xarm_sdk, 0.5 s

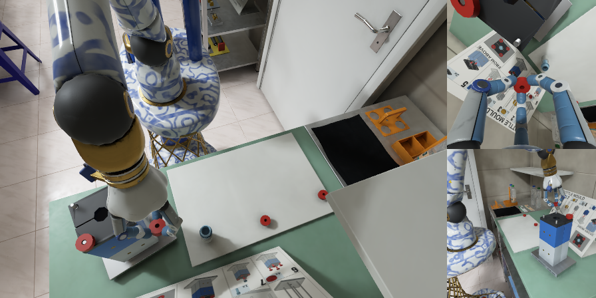R 548 -88 1091, 29 -1 -96, -32 94 -11, 21, tips 0 -17 145, 16 10 145, -18 10 146. Base. Camera 671 -16 1535, -46 19 -87, 33 94 3
arm.set_servo_cartesian([548.0, -88.3, 1091.3, -173.4, 15.5, -159.3])
arm.set_gripper_position(126)
arm.move_thumb(0.0, -17.2, 144.9)
arm.move_index(15.5, 9.8, 145.5)
arm.move_middle(-17.6, 9.7, 145.9)
base.move(0.0, 0.0, 0.0)

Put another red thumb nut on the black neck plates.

arm.set_servo_cartesian([514.5, -142.1, 1114.8, -178.6, 1.1, -115.4])
arm.set_gripper_position(109)
arm.move_thumb(0.0, 9.9, 128.2)
arm.move_index(-19.5, -7.9, 118.0)
arm.move_middle(18.1, -11.0, 116.8)
